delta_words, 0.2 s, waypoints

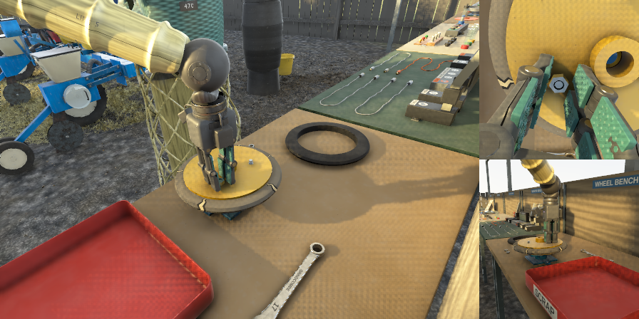R -68 353 472, 0 100 0, 82 0 57, 24. Base. Camera 462, -4 55 83, 100 7 0

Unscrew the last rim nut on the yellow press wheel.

R right 0 cw 26 B500500500
